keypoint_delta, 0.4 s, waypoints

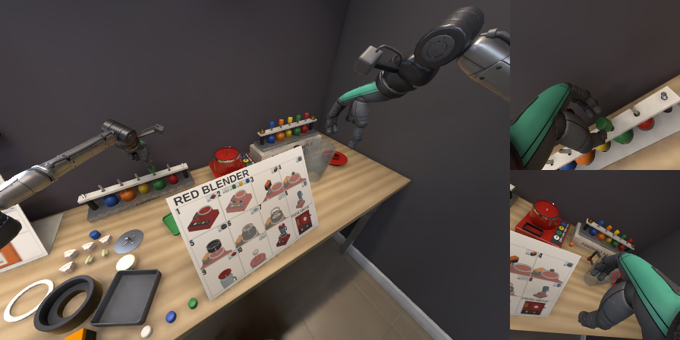R 218 202 386, -1 100 -1, -26 1 97, 63, tips 15 7 125, 24 85 125, 6 85 125, -10 40 66, -22 39 59. L -431 418 552, 1 100 2, 53 1 -85, 27, tips 15 -26 124, 24 -68 125, 6 -69 126, -10 -41 63, -21 -39 57. Base. Head 0 36. Camera 569, 0 63 78, 100 0 0

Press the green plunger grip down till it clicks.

R500500500502500495499500504t500500500i500500500m500500500r500500500l500500500 L498493505496500503500500495t499500500i500499500m500501500r500500502l500500503 B500500500 E499499
